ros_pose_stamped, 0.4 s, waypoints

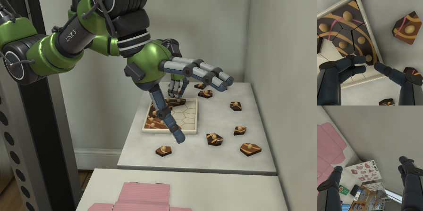R 775 -233 418, 85 -1 -53, 53 1 85, 126, tips 0 -75 146, 12 74 147, -12 74 147. L 322 436 41, 1 -3 -100, -1 100 -3, 15, tips 0 16 129, 12 -16 131, -12 -15 131. Base. Camera 1006 -660 687, -52 71 -47, 82 57 -4
right_pose: {position: {x: 0.7748, y: -0.2330, z: 0.4177}, orientation: {x: 0.619, y: 0.619, z: 0.338, w: 0.346}}
right_gripper: {position: 0.1261}
right_thumb: {thumb_x: 0.0000, thumb_y: -0.0749, thumb_z: 0.1456}
right_index: {index_x: 0.0115, index_y: 0.0737, index_z: 0.1467}
right_middle: {middle_x: -0.0115, middle_y: 0.0737, middle_z: 0.1467}
left_pose: {position: {x: 0.3222, y: 0.4358, z: 0.0405}, orientation: {x: -0.008, y: 1.000, z: -0.013, w: 0.007}}
left_gripper: {position: 0.0151}
left_thumb: {thumb_x: 0.0000, thumb_y: 0.0164, thumb_z: 0.1292}
left_index: {index_x: 0.0115, index_y: -0.0163, index_z: 0.1311}
left_middle: {middle_x: -0.0115, middle_y: -0.0152, middle_z: 0.1307}
base: {forward: 0.0000, left: 0.0000, turn_left: 0.000}

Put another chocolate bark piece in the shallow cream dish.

right_pose: {position: {x: 0.7752, y: -0.2328, z: 0.4175}, orientation: {x: 0.619, y: 0.619, z: 0.338, w: 0.346}}
right_index: {index_x: 0.0115, index_y: 0.0736, index_z: 0.1468}
right_middle: {middle_x: -0.0115, middle_y: 0.0736, middle_z: 0.1468}
left_pose: {position: {x: 0.3581, y: 0.5275, z: 0.0517}, orientation: {x: -0.239, y: 0.971, z: -0.017, w: 0.006}}
left_gripper: {position: 0.0208}
left_thumb: {thumb_x: 0.0000, thumb_y: 0.0190, thumb_z: 0.1300}
left_index: {index_x: 0.0115, index_y: -0.0186, index_z: 0.1311}
left_middle: {middle_x: -0.0115, middle_y: -0.0179, middle_z: 0.1307}
base: {forward: 0.0001, left: -0.0002, turn_left: 0.000}
